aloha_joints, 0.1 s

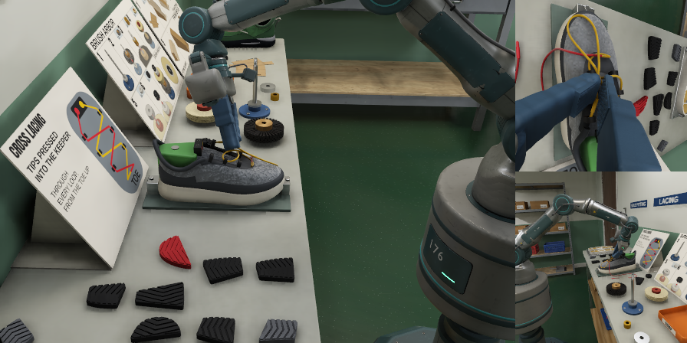R joints 34 46 69 24 90 -10, 573 -243 969, -9 55 -83, 50 75 43, 4. Torso joints 118. Base. Camera 849 650 1502, -29 -79 -54, -94 34 2
[0.590, 0.801, 1.199, 0.416, 1.563, -0.180, 0.04, 0.118, 0.000, 0.000, 0.000]

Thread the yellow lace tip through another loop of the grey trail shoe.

[0.589, 0.808, 1.188, 0.416, 1.568, -0.176, 0.04, 0.118, 0.000, 0.000, 0.000]
